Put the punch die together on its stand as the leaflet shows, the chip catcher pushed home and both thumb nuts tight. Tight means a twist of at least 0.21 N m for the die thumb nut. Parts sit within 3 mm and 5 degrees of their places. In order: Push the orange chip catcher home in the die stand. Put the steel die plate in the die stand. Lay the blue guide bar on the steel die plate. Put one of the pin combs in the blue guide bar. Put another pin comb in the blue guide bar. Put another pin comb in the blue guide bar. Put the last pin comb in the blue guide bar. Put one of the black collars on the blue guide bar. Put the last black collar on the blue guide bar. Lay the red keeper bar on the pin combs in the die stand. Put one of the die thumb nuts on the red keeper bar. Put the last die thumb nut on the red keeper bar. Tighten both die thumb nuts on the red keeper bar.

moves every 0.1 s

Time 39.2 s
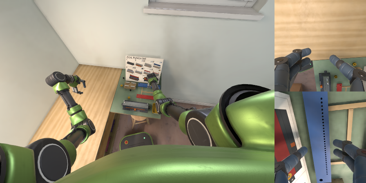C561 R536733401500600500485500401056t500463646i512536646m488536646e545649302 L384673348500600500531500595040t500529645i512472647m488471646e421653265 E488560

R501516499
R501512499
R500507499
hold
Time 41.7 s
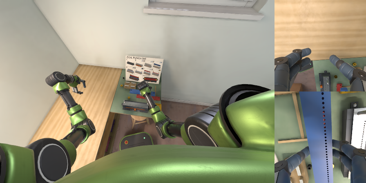C561 R512716364500600500485500401039t500473644i512529646m488529646e545661269 L384673348500600500531500595040t500529645i512472647m488471646e421653265 E488560

R463477441
R463477441498500500500
R464480442
R467485447
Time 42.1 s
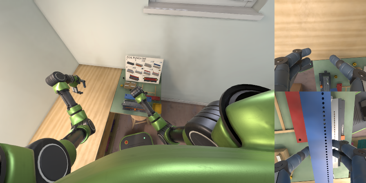C560 R500710346500600499485499401039t500473644i512529646m488529646e548662259 L384673349500600500531500595040t500529645i512472647m488471646e421653266 E488560

R476497462
R486509478
R494512491
hold
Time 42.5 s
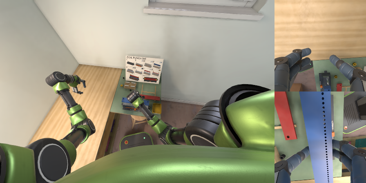C560 R496712338500600498485498401039t500473644i512529646m488529646e549662256 L384673349500600500531500595040t500529645i512472647m488471646e421653266 E488560

R500502499500500501500
hold
hold
hold
R502501498
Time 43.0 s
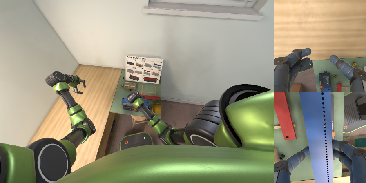C560 R495713338500600498485498401039t500473644i512529646m488529646e549662256 L384673349500600500531500595040t500529645i512472647m488471646e421653266 E488560

R502504498
R502506499499500499500
R501506499
R501505499
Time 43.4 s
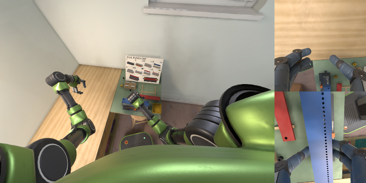C560 R496715338500600497485497401039t500473644i512529646m488529646e549662256 L384673349500600500531500595040t500529645i512472647m488471646e421653266 E488560

R501504499
hold
hold
hold
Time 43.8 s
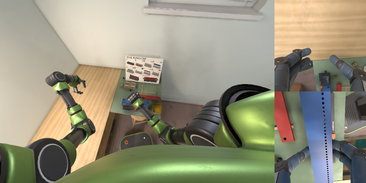C560 R496716338501600497485497401039t500473644i512529646m488529646e549662256 L384673349500600500531500595040t500529645i512472647m488471646e421653266 E488560

hold
R501504499
R501510499
R501515499
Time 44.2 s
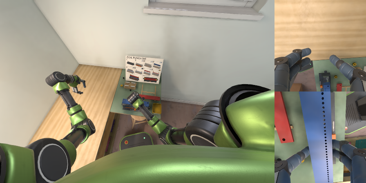C560 R496718338501600497485497401039t500473644i512529646m488529646e549662256 L384673349500600500531500595040t500529645i512472647m488471646e421653266 E488560

R500517499
R501519499t500528489i500474491m500474491
R501520498
R501519498
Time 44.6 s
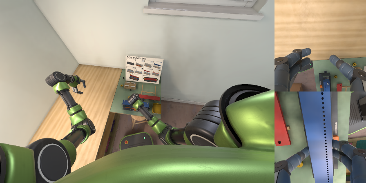C561 R496725338501600497485497401039t500473644i512529646m488529646e549662256 L384673349500600500531500595040t500529645i512472647m488471646e421653265 E488560

R500516498
R501511498
hold
hold
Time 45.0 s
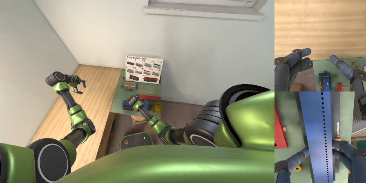C561 R496729338501600497485497401039t500472644i512529646m488529646e549662257 L384673349500600500531500595040t500529645i512472647m488471646e421653265 E488560

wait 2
R501500498t500515496i500487497m500487497
Rt500501500i500499500m500499500
Rt500499500i500501500m500501500
R501499499t500498500i500503500m500503500
R501490499t500497500i500504500m500504500
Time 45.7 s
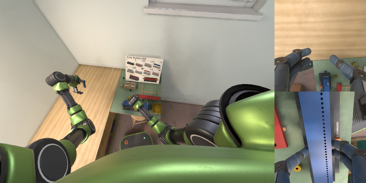C560 R496729338501600497485497401044t500469645i512531647m488531647e549662257 L384673349500600500531500595040t500529645i512472647m488471646e421653266 E488560

R501479499t500494500i500507500m500507500
R500464499t500492500i500505500m500505500
R500452499t500495500
R500442499
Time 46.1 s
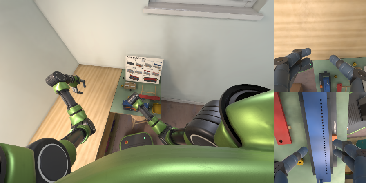C560 R496720338501600497485498401057t500462645i512536647m488536646e549662256 L384673349500600500531500595040t500529645i512472647m488471646e421653266 E488560

R501436499
R501433500
R501432500
R501432499500500500500
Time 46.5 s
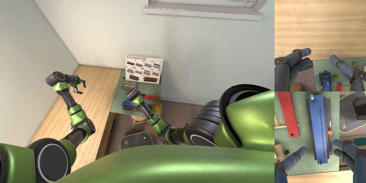C560 R496699338500600498485498401057t500462645i512536647m488536646e548662258 L384673349500600500531500595040t500529645i512472647m488471646e421653266 E488560

R501435499
R501446499
R501459499
R501475499
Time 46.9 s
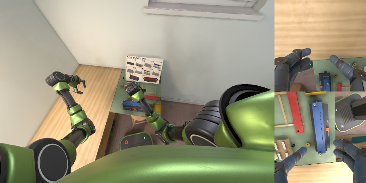C560 R496681338500600498485498401057t500462645i512536647m488536646e544662262 L384673349500600500531500595040t500529645i512472647m488471646e421653266 E488560

hold
hold
R501498499
hold
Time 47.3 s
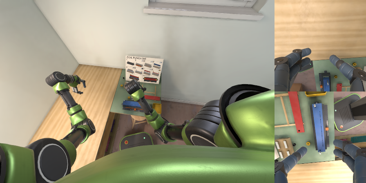C560 R496678338501600498485498401057t500462645i512536647m488536646e543661264 L384673349500600500531500595040t500529645i512472647m488471646e421653266 E488560

hold
R501500499
R501503499e500504501 L501502499e499503501
R501509499e500509501 L501508499e499509501
R501516499e500517501 L501516499e499517501
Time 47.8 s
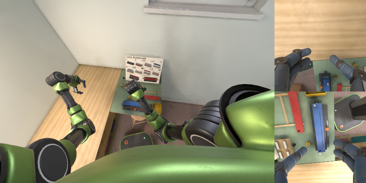C560 R496678338501600498485498401057t500462645i512536647m488536646e543661264 L384673349500600500531500595040t500529645i512472647m488471646e421652266 E488560

R501524499e500523500 L501523499e500523500
R501531499e501527499 L501530499e500527499
R501532499e501528499 L501532499e500528499
R501531499e501528499 L501531499e500528500
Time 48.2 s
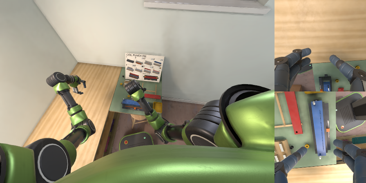C560 R496679338501600498485498401057t500462645i512536647m488536646e544660263 L384674349500600500531500595040t500529645i512472647m488471646e421652265 E488560

R501528499e500528500 L501528499e500528500
R501528499e500528500 L501527499e500528501
R501528499e500528501 L501527499e500528501
R501528499e500528501 L501528499e500528501
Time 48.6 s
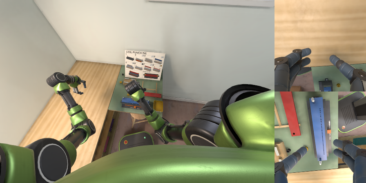C560 R496680338501600498485498401057t500462645i512536647m488536646e544660263 L384674349500600500531500595040t500529645i512472647m488471646e421652265 E488560

R501528499e500528501 L501528499e500528501
R501527499e499528501 L501527499e499528501
R501527499e500528501 L501527499e499528501
R501527499e499528501 L501527499e499528501
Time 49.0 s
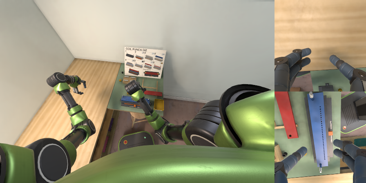C560 R496680338501600498485498401057t500462645i512536647m488536646e544660263 L384674349500600500531500595040t500529645i512472647m488471646e421652265 E488560

R501527499e499528501 L501527499e499528501
R501528499e499528501 L501527499e499528501
R501525499e499528502 L501525500e499527502
R500520499e497527503 L501519500e498526503
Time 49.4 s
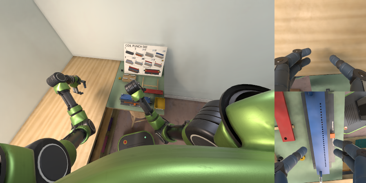C560 R496679338501600498485498401057t500462645i512536647m488536646e544660263 L384674349500600500531500595040t500529645i512472647m488471646e421652265 E488560

R500512500e497519503 L501512500e498518503
L501505499
hold
hold
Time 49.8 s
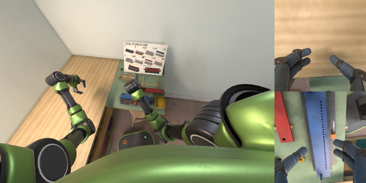C560 R496678338501600498485498401057t500462645i512536647m488536646e543661264 L384672349500600500531500595040t500529645i512472647m488471646e421653266 E488560

R499501513t500501500i500498500m500498500
R496502528t500510500i500490500m500490500
R493503547t500512500i500488500m500488500
R491504560501500500500t500512500i500488500m500488500
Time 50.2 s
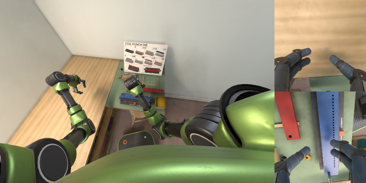C560 R494679348501600497485497401039t500471645i512528647m488528647e540660269 L384672349500600500531500595040t500529645i512472647m488471646e421653266 E488560

R490504568t500501500i500499500m500499500
R490504570502499501500t500508498i500493498m500494498
R490504571t500502500i500496500m500497500
R490504571t500504500m500496500
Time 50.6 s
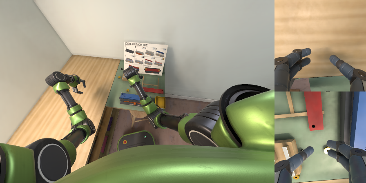C560 R491680370500600498486498401028t500477644i512522646m488523646e532656283 L384673349500600500531500595040t500529645i512472647m488471646e421653266 E488560

R490503571502500501500t500502501i500498501m500497501
R490504568t500508498i500494498m500494498
R492506555t500501501i500499500m500498500
R494508540t500506499i500494499m500495499
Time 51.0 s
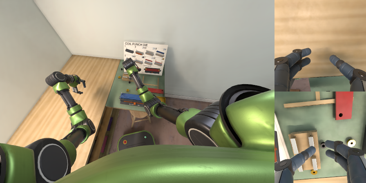C561 R487682390500600498486499401020t500481645i512518646m488519646e526647298 L384673348500600500531500595040t500529645i512472647m488471646e421653265 E488560

R497507523t500497501i500502501m500502501
Rt500498501
hold
hold
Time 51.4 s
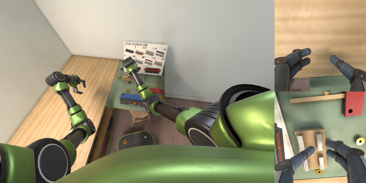C561 R487683395500600499486499401023t500479646i512519646m488520646e525644303 L384672348500600500531500595040t500529645i512472647m488471646e421653265 E488560

R501500499501500500500
hold
hold
R501507500500499500500
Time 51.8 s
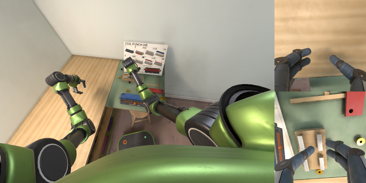C561 R487684395500600500486500401024t500479646i512520646m488520646e525644302 L384673348500600500531500595040t500529645i512472647m488471646e421653265 E488560

R501514500
R502519500500499500500
R501519500
R501516500
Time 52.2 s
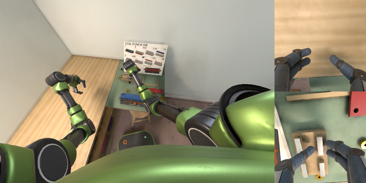C561 R487689395500600500487500401024t500479646i512520646m488520646e525645302 L384673348500600500531500595040t500529645i512472647m488471646e421653265 E488560

R501513499
R501508499
hold
hold
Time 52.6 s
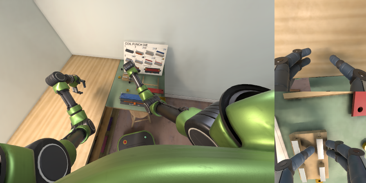C560 R487692395500600500487500401024t500479646i512520646m488520646e526645302 L384673349500600500531500595040t500529645i512472647m488471646e421653266 E488560

hold
R501500499500499500500t500505500i500495500m500496500
hold
R501499499t500505500m500496500
Rt500505500i500495500m500496500
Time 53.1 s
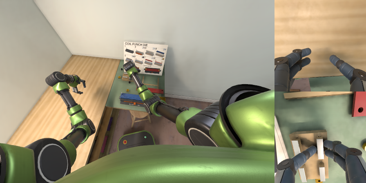C561 R487692395500600500488500401015t500484646i512515646m488516646e526645301 L384673349500600500531500595040t500529645i512472647m488471646e421653265 E488560

Rt500505500i500495500m500496500
Rt500505500i500495500m500496500
Rt500501500i500500499m500496501
Rt500502499i500499499m500501500
R501497499t500506498i500496499m500498499
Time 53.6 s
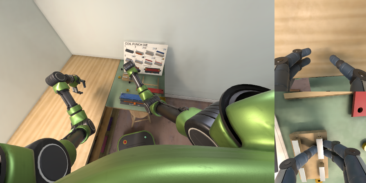C561 R487692395500600500488500401011t500486646i512514647m488514647e526645301 L384673349500600500531500595040t500529645i512472647m488471646e421653266 E488560

R501493499t500509496i500492498m500495497
R501487500t500511496i500491497m500492497
R501481500t500510496i500491497
R500478500
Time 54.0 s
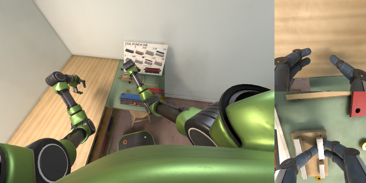C561 R487689395500600500488500401008t500488645i512513647m488514646e526645302 L384673348500600500531500595040t500529645i512472647m488471646e421653265 E488560

R502477497
R506475487
R512474473500501500500
R520477455499501500500
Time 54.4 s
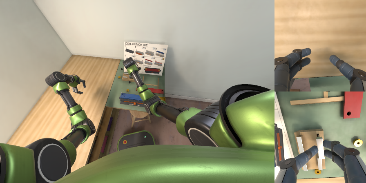C561 R488682392500600500488500401008t500488645i512513647m488514646e526646300 L384673348500600500531500595040t500529645i512472647m488471646e421653265 E488560

R526482441
R530486432498501500500
R532488429
R532489428497500500500
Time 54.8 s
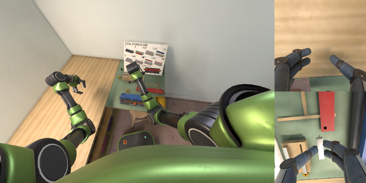C560 R496676373500600500487500401008t500488645i512513647m488514646e533655286 L384673348500600500531500595040t500529645i512472647m488471646e421653266 E488560

R532490428
R532490428497500500500
R532490427
R532491428498501500500
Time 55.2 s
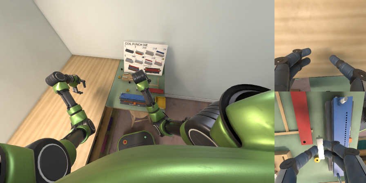C560 R506673350499600498487498401008t500488645i512513647m488514646e542660270 L384673349500600500531500595040t500529645i512472647m488471646e421653266 E488560

R530495433498501500500
R522505451
R513515471
R506516487
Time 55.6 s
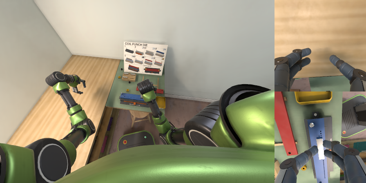C560 R513674334499600497486497401008t500488645i512513647m488514646e550662256 L384672349500600500531500595040t500529645i512472647m488471646e421653266 E488560

hold
R501504498499500500500
hold
hold
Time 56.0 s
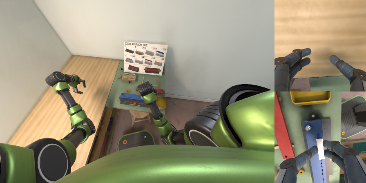C560 R514676332499600496486495401008t500488645i512513647m488514646e552662253 L384673349500600500531500595040t500529645i512472647m488471646e421653266 E488560

R501500500499501497500
R501502501499502494500
R500505501
R500507500
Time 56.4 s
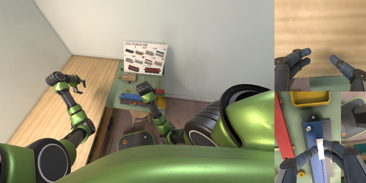C560 R514677333503600495484495401008t500488645i512513647m488514646e551662255 L384673349500600500531500595040t500529645i512472647m488471646e421653266 E488560

R501506499
hold
hold
Rt500508497i500490496m500492497
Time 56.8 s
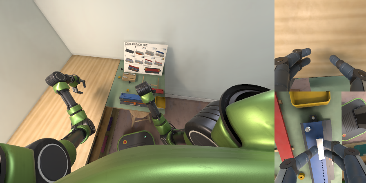C560 R514679333504600494484495401008t500488645i512513647m488514646e551662255 L384673349500600500531500595040t500529645i512472647m488471646e421653266 E488560

hold
hold
R500504499
R500509499
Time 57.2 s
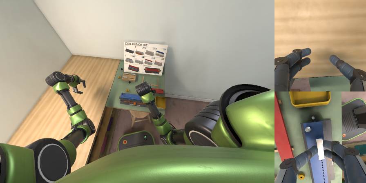C560 R514679333504600494484495401008t500488645i512513647m488513646e551662254 L384673349500600500531500595040t500529645i512472647m488471646e421653266 E488560

R501513499
R501513499
R501509499
hold
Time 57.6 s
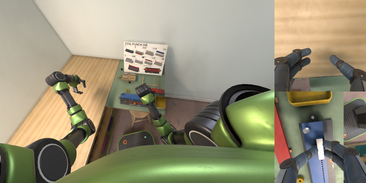C560 R514683333504600494484495401008t500488645i512513647m488513646e552662253 L384673349500600500531500595040t500529645i512472647m488471646e421653266 E488560

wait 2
R501500499
hold
Rt500506498i500493498m500494498
Rt500502499i500498499m500498499
Rt500499500i500501500m500501500
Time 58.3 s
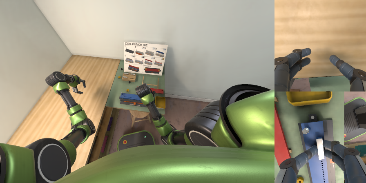C560 R514684333504600494484495401009t500487646i512513647m488513646e552662253 L384673349500600500531500595040t500529645i512472647m488471646e421653266 E488560

Rt500498500i500502500m500502500
R500498499t500497500i500503500m500503500
R500488499t500496500i500504500m500504500
R499479502t500493500i500505500m500505500
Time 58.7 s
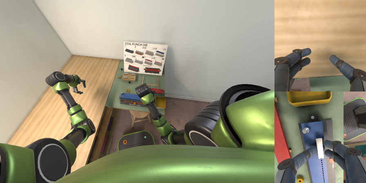C560 R514682333504600494484495401016t500483646i512517647m488517646e552662253 L384673349500600500531500595040t500529645i512472647m488471646e421653266 E488560

R490476516t500495500
R478481531501500501500m500502500
R468489546
R462495554501499501500
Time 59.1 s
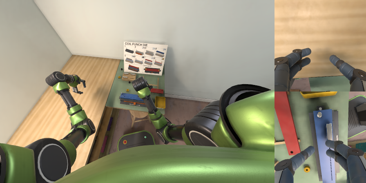C560 R507677343504600495484496401023t500479646i512520647m488520646e546662263 L384673349500600500531500595040t500529645i512472647m488471646e421653266 E488560

R460498558502499501500
R459499558
R459500558502499502500
R459500559502499502500
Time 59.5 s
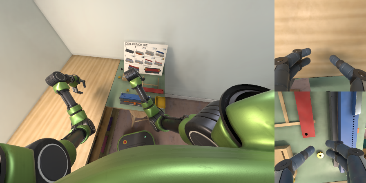C560 R494677361503600496485496401024t500479646i512520647m488520646e535657279 L384673349500600500531500595040t500529645i512472647m488471646e421653266 E488560

R459500559503500502500
R459500560503500502500
R459501559
R459501559502499502500
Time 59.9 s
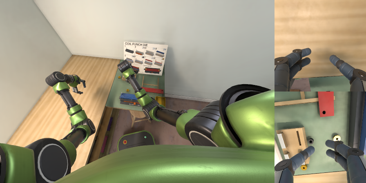C561 R481677380502600497485498401024t500479646i512520647m488520646e524649294 L384673349500600500531500595040t500529645i512472647m488471646e421653266 E488560

R460503557503499502500
R464506552
R475513537
R486518520
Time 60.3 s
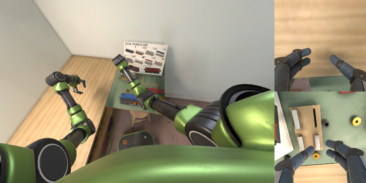C561 R470680396501600499486499401024t500479646i512520647m488520646e516637307 L384673348500600500531500595040t500529645i512472647m488471646e421653265 E488560

R495516507
hold
R501503500
hold
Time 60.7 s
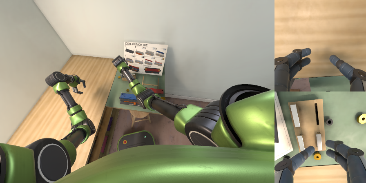C561 R469683397500600500486500401024t500479646i512520647m488520646e515635308 L384673348500600500531500595040t500529645i512472647m488471646e421653265 E488560

hold
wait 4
R502498499
hold
hold
